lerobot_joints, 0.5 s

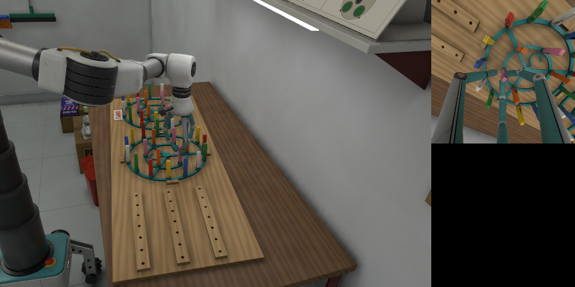R joints 81 30 -99 93 81 -79 -30, 605 -110 85, -1 -3 -100, -7 100 -3, 19, tips 0 -22 199, 12 6 199, -12 4 199. Torso joints 490. Base. Camera 436 -1111 769, 24 81 -54, 97 -24 7
{"j1.pos": 81.3, "j2.pos": 30.0, "j3.pos": -99.0, "j4.pos": 92.6, "j5.pos": 81.0, "j6.pos": -78.7, "j7.pos": -29.7, "grip.pos": 11, "thumb_x.pos": 0.0, "thumb_y.pos": -21.6, "thumb_z.pos": 199.5, "index_x.pos": 12.3, "index_y.pos": 5.6, "index_z.pos": 199.3, "middle_x.pos": -11.7, "middle_y.pos": 4.4, "middle_z.pos": 199.0, "t1.pos": 490.1, "forward.pos": 0.0, "left.pos": 0.0, "turn_left.pos": 0.0}

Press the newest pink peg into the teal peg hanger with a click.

{"j1.pos": 82.7, "j2.pos": 30.3, "j3.pos": -98.1, "j4.pos": 93.6, "j5.pos": 82.1, "j6.pos": -80.3, "j7.pos": -29.3, "grip.pos": 15, "thumb_x.pos": 0.0, "thumb_y.pos": -20.5, "thumb_z.pos": 199.5, "index_x.pos": 17.2, "index_y.pos": 9.1, "index_z.pos": 199.8, "middle_x.pos": -17.7, "middle_y.pos": 8.9, "middle_z.pos": 199.5, "t1.pos": 490.1, "forward.pos": -0.1, "left.pos": -0.1, "turn_left.pos": 0.0}
